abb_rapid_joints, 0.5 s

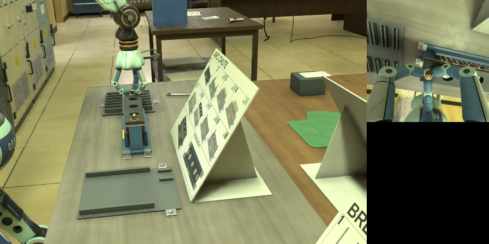R joints -13 26 107 -3 39 122, 452 104 106, 0 0 -100, -31 -95 0, 19, tips 0 -17 132, 15 9 133, -15 9 132. Torso joints 283. Base. Camera 448 -1238 530, 12 92 -37, 99 -14 -3
MoveAbsJ [-12.6,26.2,107.3,-2.6,39.1,122.5], vmax, fine, tool0;
g_MoveTo 18.7;
Set_thumb [0.0,-17.1,131.7];
Set_index [15.1,9.2,132.9];
Set_middle [-14.7,8.8,131.7];
Set_torso [283.3];
Set_base [0.0,0.0,0.0];

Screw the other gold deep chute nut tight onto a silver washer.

MoveAbsJ [-12.6,26.2,107.3,-2.4,39.1,57.2], vmax, fine, tool0;
g_MoveTo 19.7;
Set_thumb [0.0,-18.1,132.8];
Set_index [15.6,9.5,132.9];
Set_middle [-14.4,8.5,132.3];
Set_base [-0.1,0.0,0.0];
